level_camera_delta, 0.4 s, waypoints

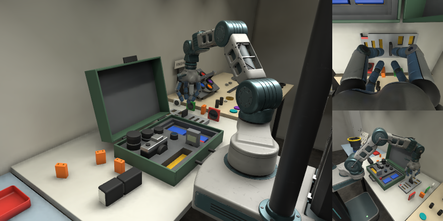R 128 432 1230, -2 100 0, -16 -1 99, 34, tips 0 -26 158, 28 0 158, 0 27 158, -27 0 158. Base. Camera 563, 1 38 93, 100 -4 0

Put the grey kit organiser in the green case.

R493543517499500497497t500501500i498500500m500498500r503500500 B500500500
